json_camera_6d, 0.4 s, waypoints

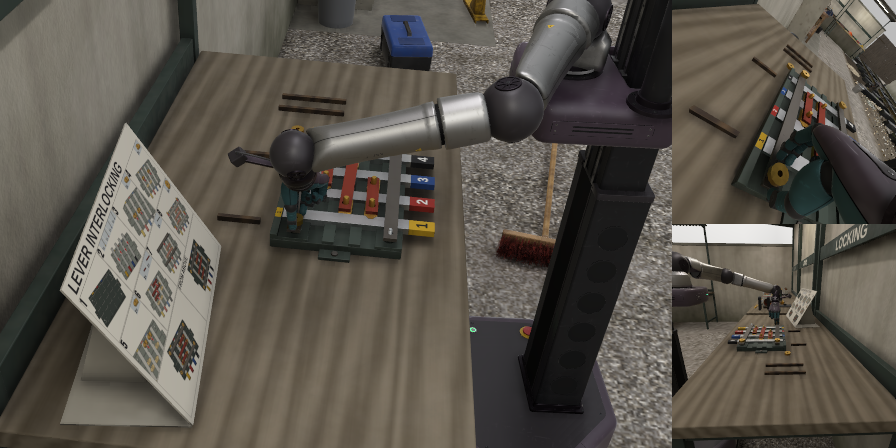R -75 -15 1495, -6 80 60, 17 -58 80, 37, tips 15 21 125, 24 72 125, 7 73 125, -10 40 66, -21 39 59. Base. Camera 951, 5 -80 -60
{"arm": {"position": [-0.075, -0.015, 1.495], "rotation": [-0.983, -0.147, 0.105, 0.172, -0.582, 0.795], "gripper": 0.037, "thumb": [0.015, 0.021, 0.125], "index": [0.024, 0.072, 0.125], "middle": [0.007, 0.073, 0.125], "ring": [-0.010, 0.040, 0.066], "little": [-0.021, 0.039, 0.059]}, "base": [0.000, 0.000, 0.000]}

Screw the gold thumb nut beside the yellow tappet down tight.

{"arm": {"position": [-0.075, -0.015, 1.495], "rotation": [-0.983, -0.150, 0.107, 0.175, -0.581, 0.795], "gripper": 0.023, "thumb": [0.015, 0.029, 0.125], "index": [0.024, 0.065, 0.125], "middle": [0.007, 0.066, 0.125], "ring": [-0.010, 0.040, 0.066], "little": [-0.021, 0.039, 0.059]}, "base": [0.000, 0.000, 0.000]}
